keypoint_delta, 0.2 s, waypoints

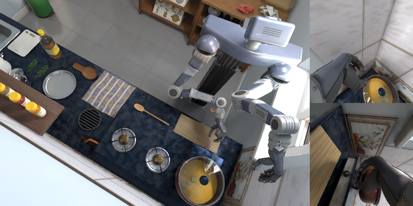R 469 1246 235, -56 54 -63, 70 -9 -70, 29, tips 15 25 124, 24 69 125, 6 69 125, -10 40 66, -21 39 60. L 474 812 9, -47 82 -32, -65 -7 76, 35, tips 15 -22 124, 21 -71 126, 4 -72 125, -13 -72 122, -27 -74 109. Base. Camera 1386, 7 93 35, 100 -7 0

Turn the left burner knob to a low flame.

R505539498495477484500484490t500500500i500499500m500500500r500500501l501500500 L500500500503501496497500503t500500500i501499499m500500500r500500500l500500500 B500500500
